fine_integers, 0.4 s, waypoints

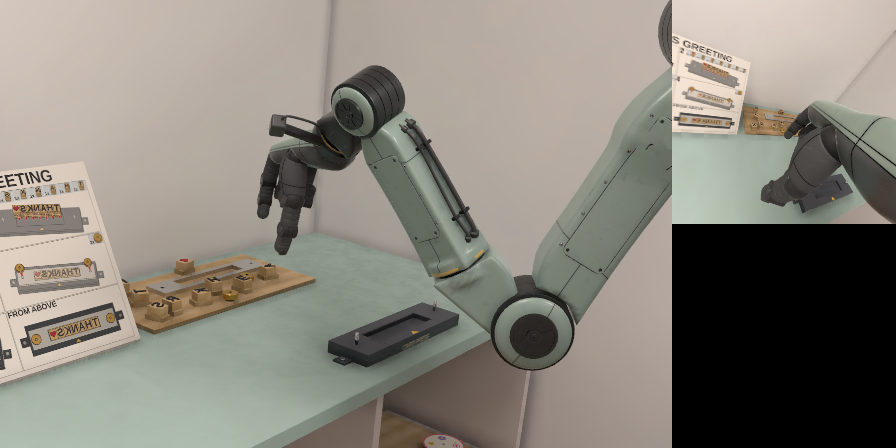R 572 191 249, 25 6 -97, 84 -52 18, 60, tips 20 1 149, 20 107 150, 8 53 89, -13 48 80. Base. Camera -266 1104 585, 60 -76 -26, -77 -64 8
57198,19060,24884,26513,15106,3824,6027,1978,69,14867,1997,10731,15006,773,5281,8946,-1321,4819,8020,0,0,0

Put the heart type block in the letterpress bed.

66611,12665,26620,23016,18790,-104,3659,1978,1785,14878,1997,9026,15005,775,5281,8935,-1301,4814,8066,-1,0,0
